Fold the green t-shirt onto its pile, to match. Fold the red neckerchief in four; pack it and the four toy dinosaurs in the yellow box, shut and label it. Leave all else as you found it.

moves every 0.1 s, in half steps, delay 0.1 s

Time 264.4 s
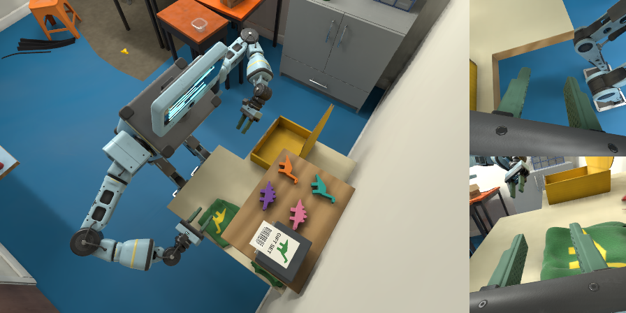C563 R459781326560503580580497440050e356749292 L497785431449561439449535578040e509739539

R494536505495504491500
R498530503495504494500
R499524502497502498495
R500522500
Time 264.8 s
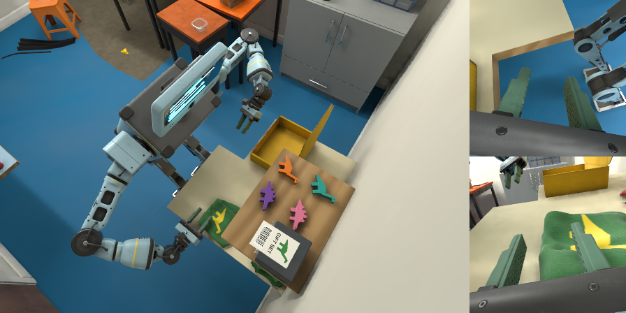C563 R458788327563503578578489438053e356751292 L497785431449561439449535578040e509739539

R500520500
R500516500
R500514500
R500510500
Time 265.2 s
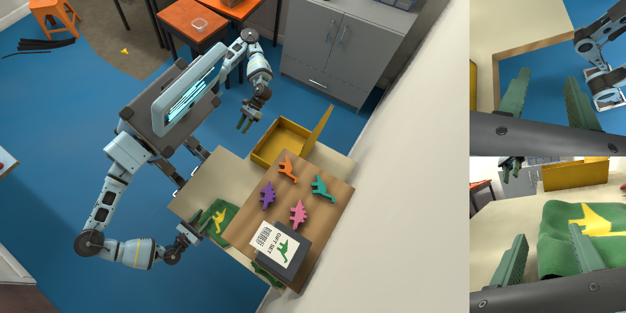C563 R458792327563503578578489438048e357753292 L497785431449561439449535578040e509739539

R500506500
hold
hold
hold
